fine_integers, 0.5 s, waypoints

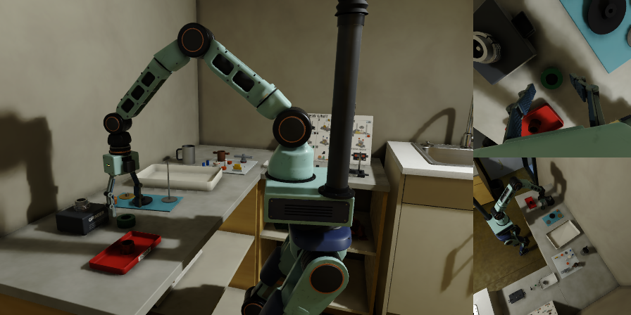R 564 -27 67, -1 0 -100, -51 -86 0, 86. Camera 81 944 494, 11 -96 -24, -99 -12 1
56383,-2716,6734,-30291,8241,141,8573

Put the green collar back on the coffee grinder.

56437,-2577,2476,-30295,8239,141,7369
